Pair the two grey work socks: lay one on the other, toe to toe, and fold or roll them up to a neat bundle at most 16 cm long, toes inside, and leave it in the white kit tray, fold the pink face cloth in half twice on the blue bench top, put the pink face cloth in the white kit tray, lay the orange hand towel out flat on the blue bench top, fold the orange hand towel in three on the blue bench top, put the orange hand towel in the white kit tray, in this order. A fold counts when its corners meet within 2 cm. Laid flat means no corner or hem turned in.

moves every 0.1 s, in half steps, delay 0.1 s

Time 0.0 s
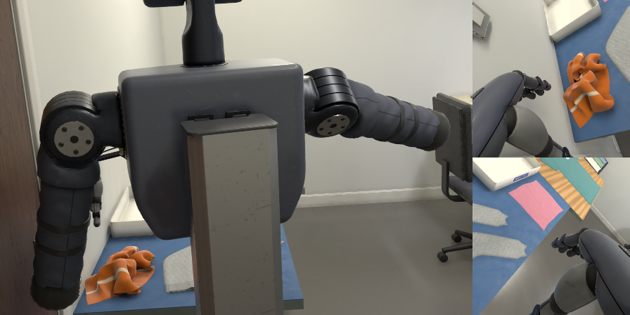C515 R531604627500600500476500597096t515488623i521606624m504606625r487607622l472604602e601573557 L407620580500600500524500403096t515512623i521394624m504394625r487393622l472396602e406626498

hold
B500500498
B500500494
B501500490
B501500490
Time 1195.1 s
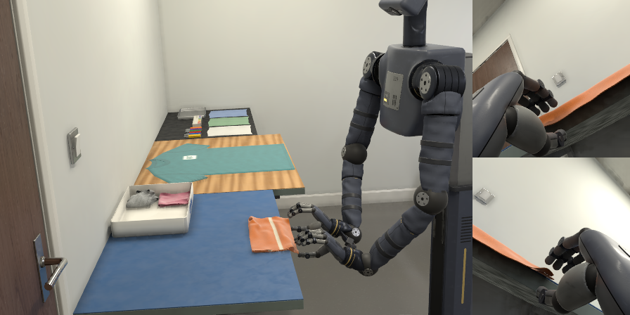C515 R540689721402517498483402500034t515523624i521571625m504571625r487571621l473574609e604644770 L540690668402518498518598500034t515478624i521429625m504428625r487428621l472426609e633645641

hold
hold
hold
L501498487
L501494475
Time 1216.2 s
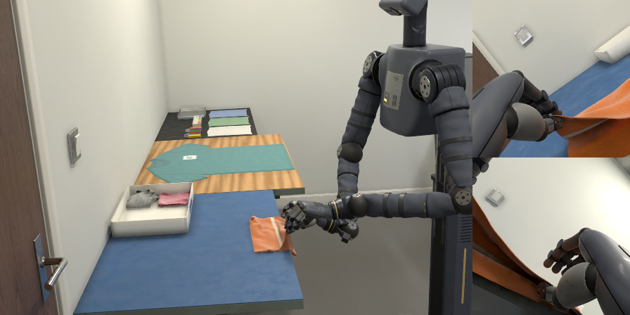C515 R533681706403524497476403500023t515528624i521566626m504565625r487566621l472568609e599642767 L532670662430571498571570501000t515460625i521448626m503451626r487453621l472451610e651639621

R500500521501502498500
R500500521
R501500519499500497500
R501500519
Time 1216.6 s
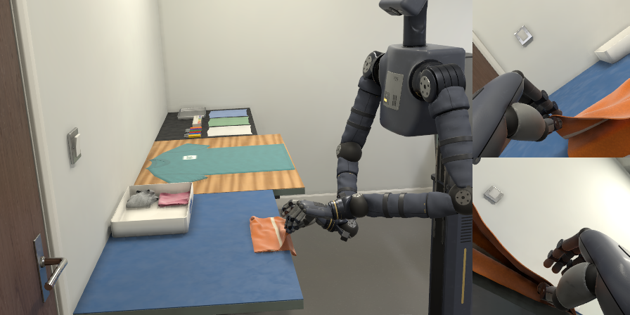C515 R533681710403525498475403500023t515528624i521566626m504565625r487566621l472568609e599642772 L532670662430571498571570501000t515460625i521448626m503451626r487453621l472451610e651639621

R501500519
R501500519501500498500
R500498521
R498498520
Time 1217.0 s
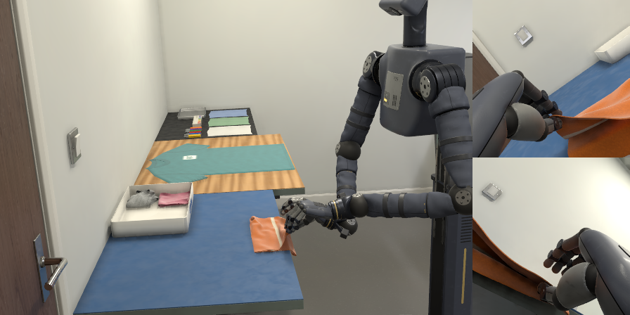C515 R533681714404527498473404499023t515528624i521566626m504565625r487566621l472568609e599642777 L532670662430571499571570501000t515460625i521448626m503451626r487453621l472451610e651639621

R499500518
R500500516499502497500
R500500512
R501500505500500500500
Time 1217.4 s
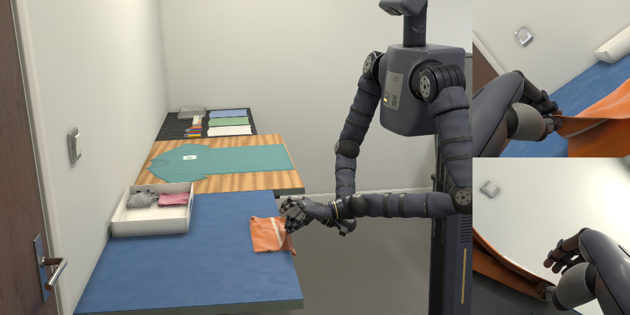C515 R533681718404528498472404500023t515528624i521566626m504565625r487566621l472568609e599641780 L532670662430571498571570501000t515460625i521448626m503451626r487453621l472451610e651639621

hold
R500500500
Rt500503500i500495500m500496500r500496500l500496500
Rt500504500i500494500m500495500r500495500l500495500
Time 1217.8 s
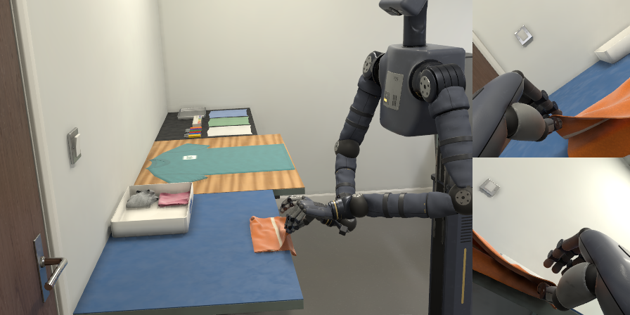C515 R533681719404528498472404500022t515528624i521565626m504565625r487565622l472568609e599641780 L532670662430571498571570501000t515460625i521448626m503451626r487453621l472451610e651639621

R500502500i500494500m500495500l500495500
R500504500t500504500i500494500m500495500r500495500l500495500
Rt500503500i500494500m500495500r500495500l500495500
R503502499t500503500i500494500m500495500r500495500l501495500
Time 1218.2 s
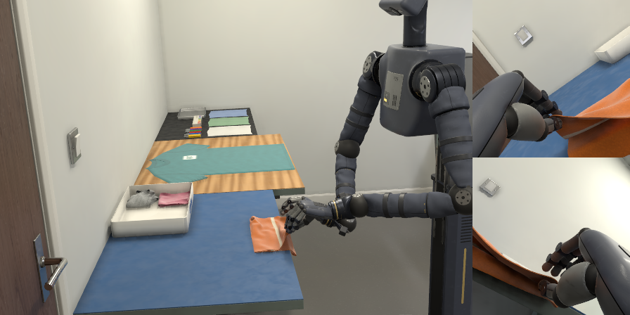C515 R533682719404527498473404500009t515533624i521557626m504558626r487559622l472561609e599641779 L532670662430571498571570501000t515460625i521448626m503451626r487453621l472451610e651639621

R503504499t500504501i500494500m500494500r500495500l501495500
Rt500504500i500494499m500494500r500495500l500495500
Rt500505500i500493498m500494500r500495500l500495500
Rt500506500m500494500r501494500l500495500
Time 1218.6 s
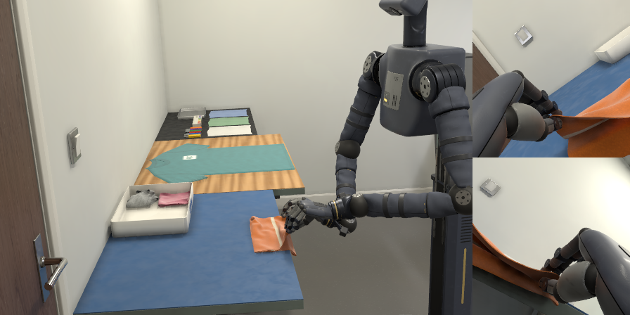C515 R534682718404527498473404500000t515536625i521551626m504551626r487553622l472555609e599641779 L532670662430571498571570501000t515460625i521448626m503451626r487453621l472451610e651639621

Rr501494500l500495500
Rt500508500l500496500
Rt500508498i499497499m500498499
Rt501514495i499493498m501496498
